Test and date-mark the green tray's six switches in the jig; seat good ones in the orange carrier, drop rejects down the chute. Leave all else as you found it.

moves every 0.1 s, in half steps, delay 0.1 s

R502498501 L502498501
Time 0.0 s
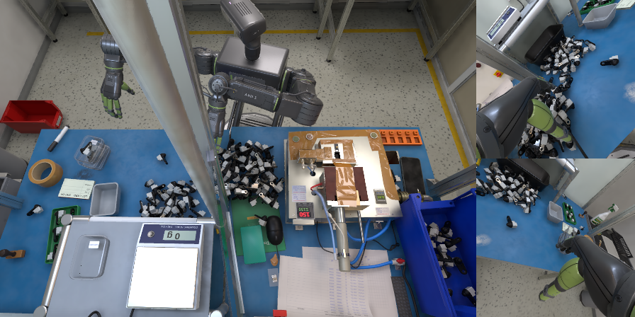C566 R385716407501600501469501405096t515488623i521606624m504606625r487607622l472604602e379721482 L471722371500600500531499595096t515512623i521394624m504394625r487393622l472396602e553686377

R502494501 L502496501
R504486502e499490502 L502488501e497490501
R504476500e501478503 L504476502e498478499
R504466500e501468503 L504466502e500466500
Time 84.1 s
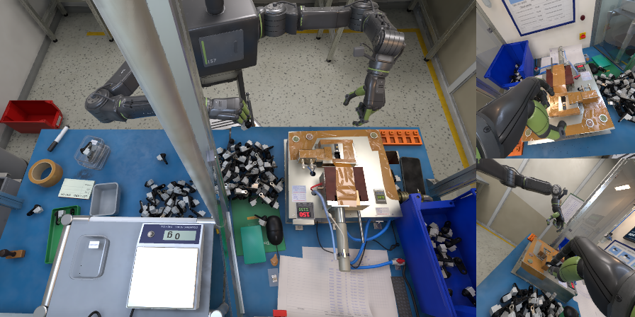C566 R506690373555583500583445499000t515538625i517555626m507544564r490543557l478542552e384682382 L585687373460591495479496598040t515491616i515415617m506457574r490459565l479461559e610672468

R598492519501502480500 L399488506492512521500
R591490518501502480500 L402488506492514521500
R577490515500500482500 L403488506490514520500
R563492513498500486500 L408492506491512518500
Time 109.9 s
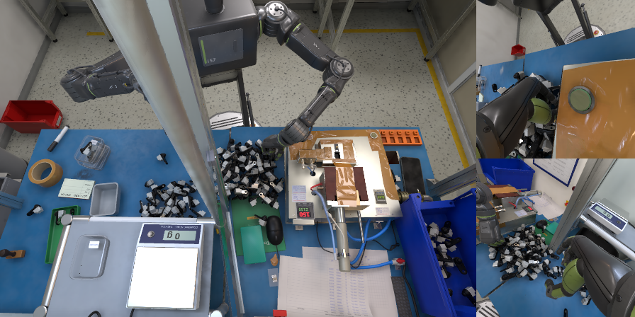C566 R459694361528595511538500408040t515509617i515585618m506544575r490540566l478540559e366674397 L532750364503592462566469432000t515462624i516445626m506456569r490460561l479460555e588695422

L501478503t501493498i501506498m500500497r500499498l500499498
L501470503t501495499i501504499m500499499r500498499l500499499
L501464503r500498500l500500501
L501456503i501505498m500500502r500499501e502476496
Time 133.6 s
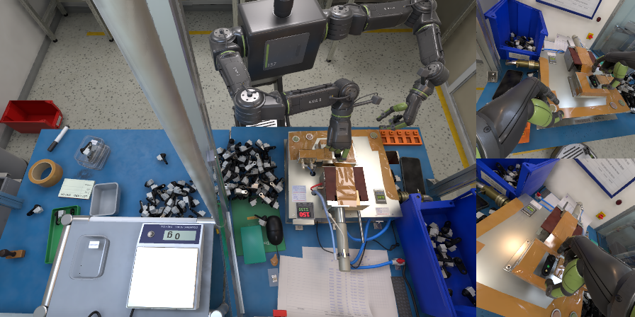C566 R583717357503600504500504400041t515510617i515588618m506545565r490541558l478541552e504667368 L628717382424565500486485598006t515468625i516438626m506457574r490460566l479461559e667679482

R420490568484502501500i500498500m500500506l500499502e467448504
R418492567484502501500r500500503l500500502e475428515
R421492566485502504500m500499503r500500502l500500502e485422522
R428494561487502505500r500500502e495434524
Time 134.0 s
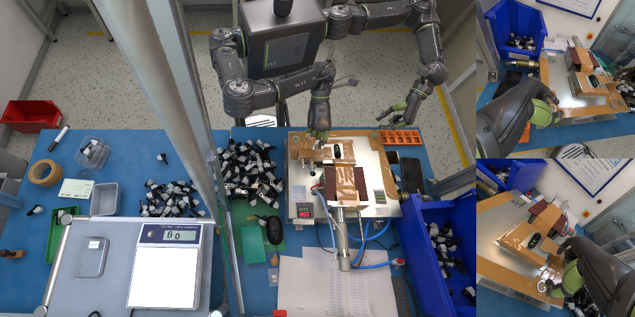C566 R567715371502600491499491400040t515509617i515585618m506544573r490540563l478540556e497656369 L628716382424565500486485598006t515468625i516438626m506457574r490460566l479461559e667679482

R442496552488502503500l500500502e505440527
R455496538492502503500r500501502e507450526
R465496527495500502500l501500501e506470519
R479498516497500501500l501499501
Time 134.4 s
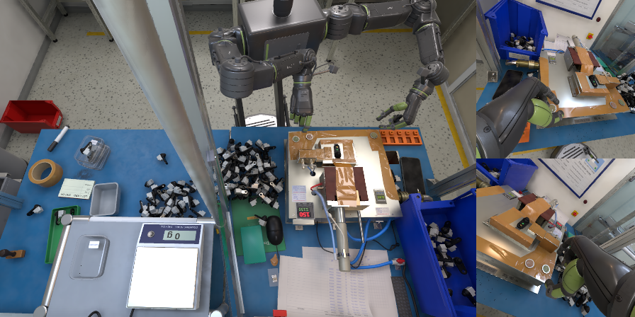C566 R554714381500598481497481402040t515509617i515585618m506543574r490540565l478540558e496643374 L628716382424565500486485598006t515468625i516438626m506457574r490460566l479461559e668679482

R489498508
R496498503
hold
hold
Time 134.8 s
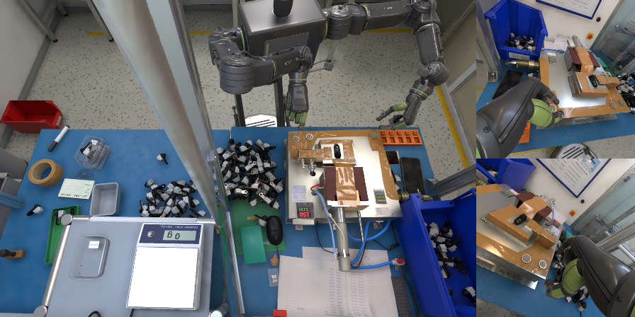C566 R551714383500598480497480402040t515509617i515585618m506543574r490541566l479539559e496641375 L628716382424565500486485598006t515468625i516438626m506457574r490460566l479461559e667679482

Rt500499500i500501501
Rt501495503i500506504
Rt503488506i500513506
Rt499484506i500517505
Rt499485503i501513502
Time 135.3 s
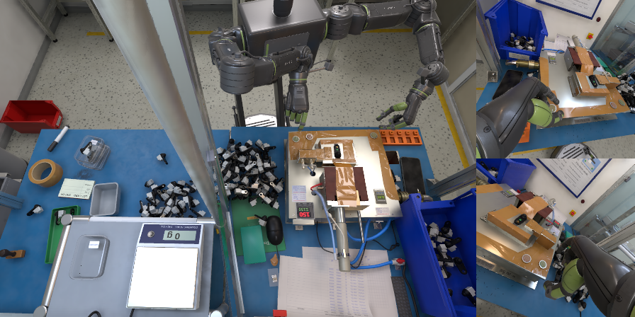C566 R551714383500598480498480402049t516503620i515592622m506543574r490541566l479539559e496641375 L628716382424565500486485598006t515468625i516438626m506457574r490460566l479461559e668679482

Rt499491501
Rt500495500
hold
hold
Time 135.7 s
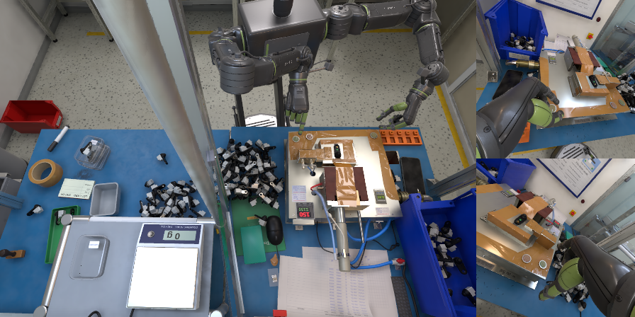C566 R551714383500598480497480402070t515488623i515605624m506543574r490541566l479539559e496641375 L628716382424565500486485598006t515468625i516438626m506457574r490460566l479461559e668679482

Lt500501500i499498500
Lt500510502i499487502
Lt500526502i499472501
Lt500537500i499464499
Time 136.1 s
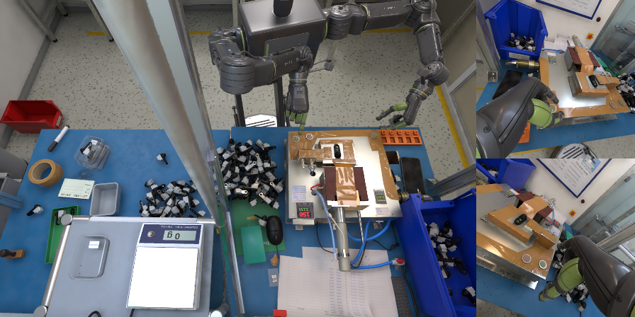C566 R551714383500598480497480402071t515488623i515605624m506543574r490541566l479539559e496641375 L628716382424565500486485598022t515478626i515426628m506457574r490460566l479461559e668679482

Lt500534497i500469496
Lt500522496i501482496
hold
hold
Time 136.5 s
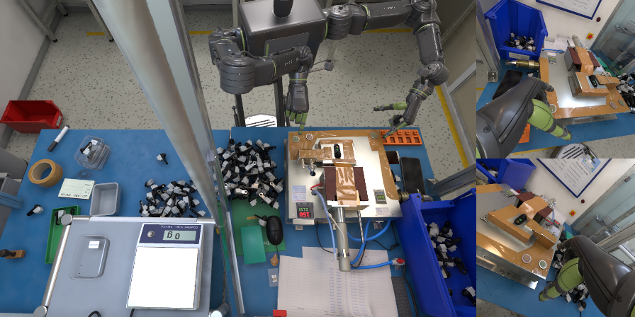C566 R551714383500598480497480402071t515488623i515605624m506543574r490541566l479539559e496641375 L628716382424565500486485598068t515510624i515397625m506457574r490460566l479461559e668679482

hold
R496500500504496495500t500513501i500492501 L496498503497500492500t500488502i500508501
R493500497510492489500t500517501i500488501 L494498504494502484500t501484501i500512501
R491500491515488483500t500516501i500488501 L490498506492504476500t500485499
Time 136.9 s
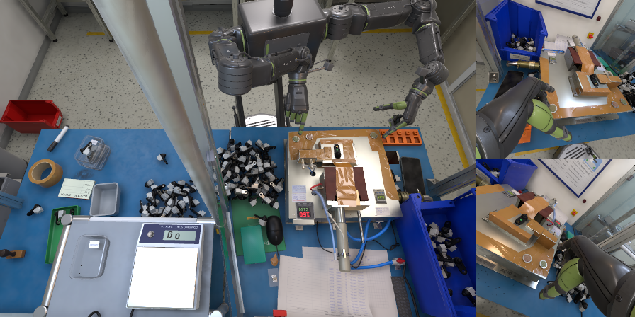C566 R551714383502598483499483402062t515494624i515599626m506543574r490541566l479539559e495642375 L628717382427568499486487598062t515506624i515403626m506457574r490460566l479461559e667679482

R490500488519486480500t500513500 L490500506491504469500t500490494
R490502488521484479500t500514500i500492499 L490500506490504466500t500495494i500506491
R492504489522484477500t500513500i500490499 L490500506491504464500t500497494i500502496
R493504488522484477500t500511500i500489500 L489502508491504464500i500503494
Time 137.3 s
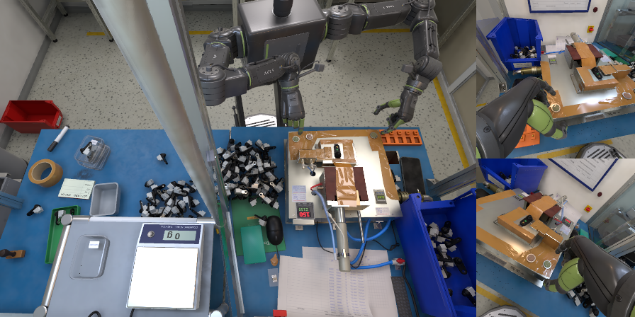C566 R550715381518598498508497400038t515512624i515587626m506543574r490541566l479539559e478647371 L627718383444583495487497599042t515492619i515414622m506457574r490460566l479461559e667679484

R491502487522484477500t500509500i500488500 L491502509490506466500t500495498i500502501m500500499
R490502488522484477500t500508500i500488500 L491502509490506466500t499500500i500502497m500500501
R490504488522484477500t500508500i500488500 L490504506490504466500
R493504488519484478500t500509500i500488500 L488504505490504466500m500500501
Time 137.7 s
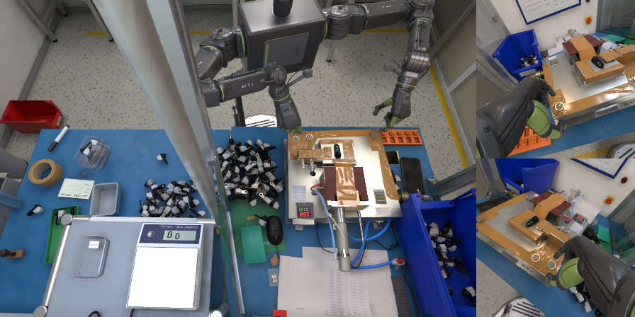C566 R550716379535591520523513403017t515525624i516571625m506543574r490541566l479539559e453660372 L627719384470595489492509599039t515491617i515416619m506457574r490460566l479461559e667679485

R494504490516486481500t500500499i500498500e445534518 L489502508490504466500
R495514493513490486500t500506498i500493498m500500498r500500497l500500498e463528513 L492502507489504468500t501500499
R495524496509494491500t500499500i500498500m500500501r500500499l500500501e477530507 L493506505492504471500
R496528498505498494500t500505500i500494499m500500499r500500499l500500499e488524503 L493516505495504478500
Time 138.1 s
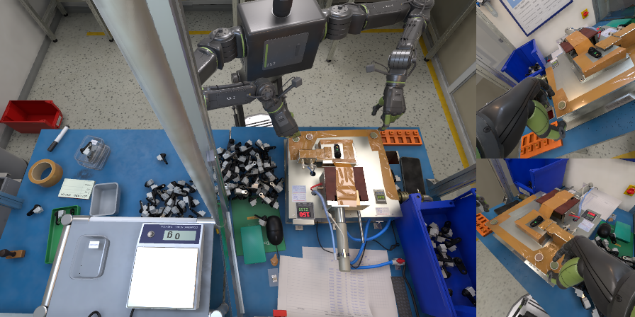C566 R549718377542585532532519407009t515529623i516564625m506543573r490541565l479539558e445666375 L626721385491598482498517598040t515491617i515415618m506457575r490460566l479461559e667679485

R497524501t500504500i500494499m500500497r500500497l500500498 L494524504496502485500
R499520502t500502501i500499501m500500501r500500501l500500501 L496526503497500492500
R498516504t499500500i500500501m500500502l501500501 L496522503
R499508502t500504499i501496499m500501500r500501500l501500500 L496520503
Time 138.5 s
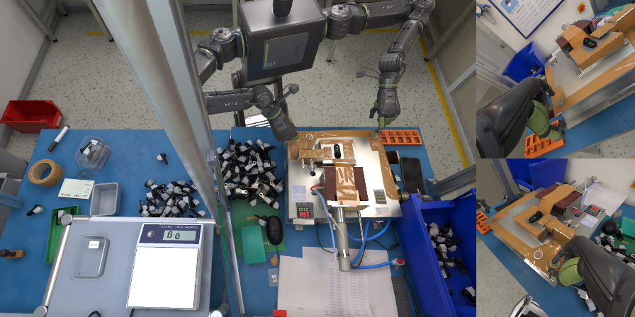C566 R549724377544583533533520408005t515532624i516561626m506543573r490540565l479539559e443671375 L626726386500598480501520598040t515491616i515415618m506457575r490460566l479461559e667680484

Rt499500500i500501500m500500501r500500501l500500501 L498518504
Rm500500501 L499508502
Rt500498501
L497498501
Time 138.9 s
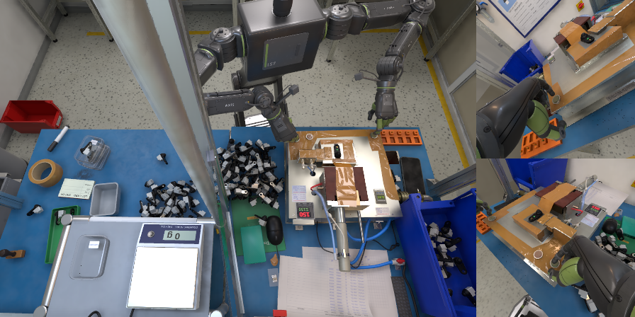C566 R549724377544584533532520407005t515532624i516561625m506543574r490540566l478539560e444671375 L626729386500598480501520598040t515491616i515415618m506457575r490460566l479461559e667680484

hold
hold
hold
hold
L499498502
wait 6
R497512501 L499512502
R497526501 L500526500
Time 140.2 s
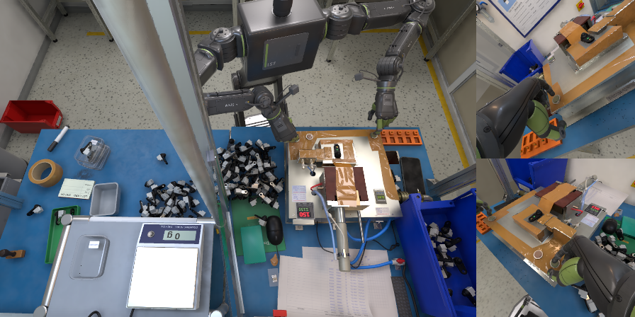C566 R549725377544584533532519407005t515532624i516561625m506544574r490540566l478539560e444671375 L626729386500598480501520598040t515491616i515415618m506457575r490460566l479461559e667680484

R497526501 L498526499
R496520503 L497518501
L498514504i500499500
R498508504i499501500
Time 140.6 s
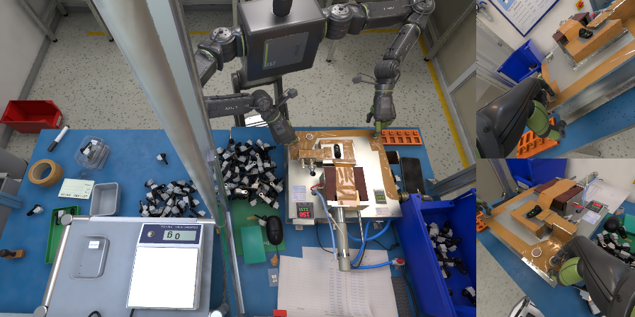C566 R549729377544583532533519407004t515532624i516560625m506544574r490540566l478539560e444674374 L626733385500598478501522598040t515491616i515415617m506457575r490460566l479461559e667680483

Li500500501
hold
Ri498503501
Li501500502
hold
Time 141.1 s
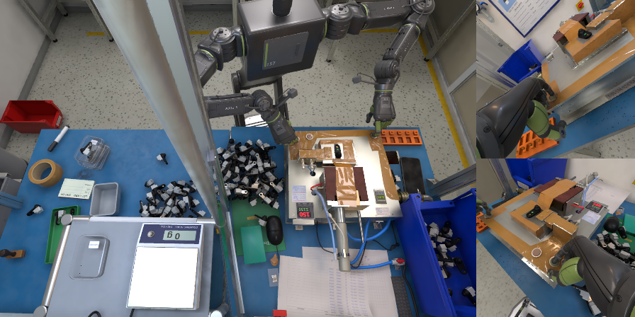C566 R549729377545584532533518407004t515532624i516560625m506544574r490540566l478539560e444674374 L626733386500598478501522598040t515491616i515415616m506457575r490460566l479461559e667680484

Li501500502
Ri499504501
Li501500502
Ri498504501
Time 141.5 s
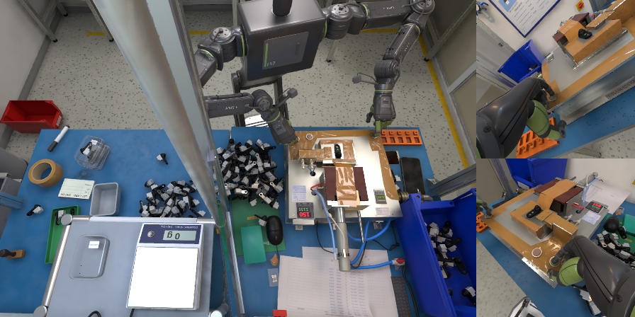C566 R549729377545584532533518407004t515532624i516560625m506544574r490540566l478539560e444674374 L626733386500597478501522597040t516491616i515415617m506457575r490460566l479461559e667680484

hold
Ri498505501
hold
hold
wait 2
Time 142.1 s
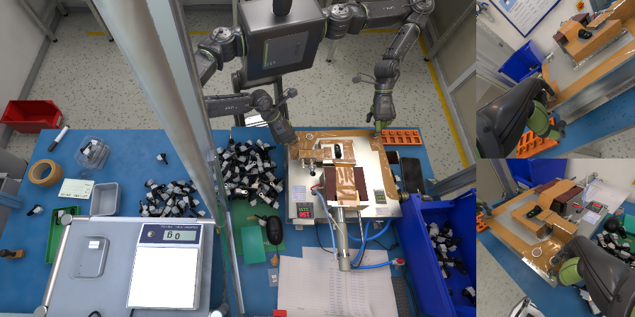C566 R549729377545584532533518407005t515532624i515561625m506544574r490540566l478539560e444674374 L626733386500597478501522597040t516491616i515415617m506457575r490460566l479461559e667680484

Ri498505501 Li500501502
hold
Ri498506501
hold
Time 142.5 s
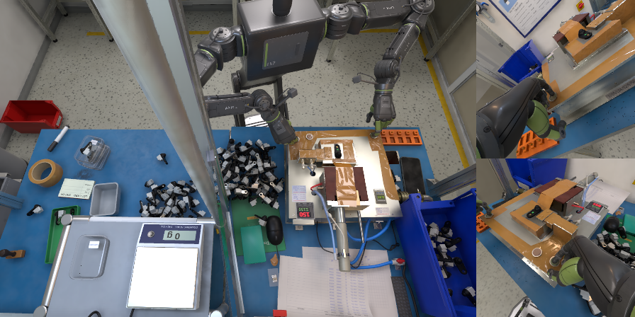C566 R549729377545584532533518407005t515532624i515561625m506544574r490540566l478539560e444674374 L626733386500597477501523597040t516491616i515415618m506457575r490460566l479461559e667680484

Li501500501
R497506501i498506502 L498510499
R497492501 L498488499
R497474501 L493464497
R495452497 L476440481507502499500
